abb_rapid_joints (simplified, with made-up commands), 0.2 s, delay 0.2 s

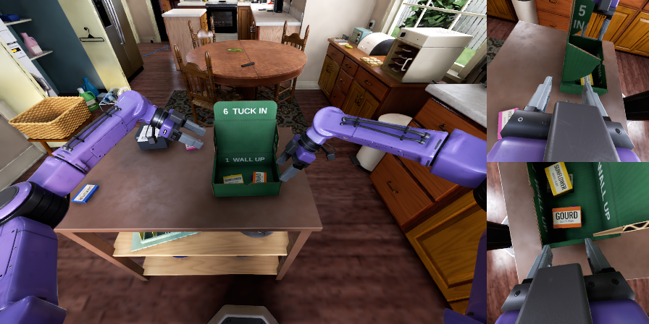R joints 115 39 58 88 -24 -72 -42, 552 -121 883, -3 46 -89, 100 5 0, 66. L joints 83 44 106 66 -21 -92 -41, 621 168 959, 4 -82 -57, -100 -5 1, 60. Torso joints 632. Base. Head 2 46. Camera 126 2 1350, 70 2 -71, 3 -100 0
T_ROB_R: MoveAbsJ [115.2,38.8,57.9,87.5,-24.4,-72.1,-41.6], v10, fine, tool0;
T_ROB_R: g_MoveTo 65.9;
T_ROB_L: MoveAbsJ [83.4,44.3,106.5,66.4,-21.2,-91.6,-41.1], v10, fine, tool0;
T_ROB_L: g_MoveTo 60.2;
Set_torso [632.2];
Set_base [0.0,0.0,0.0];
Set_head [1.7,45.8];

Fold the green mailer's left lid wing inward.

T_ROB_R: MoveAbsJ [114.0,37.8,57.0,87.4,-26.3,-70.6,-42.1], v50, fine, tool0;
T_ROB_R: g_MoveTo 66.2;
T_ROB_L: MoveAbsJ [88.0,47.1,104.1,74.0,-29.2,-86.7,-35.7], v200, fine, tool0;
T_ROB_L: g_MoveTo 84.3;
Set_torso [631.1];
Set_base [0.1,0.0,0.0];
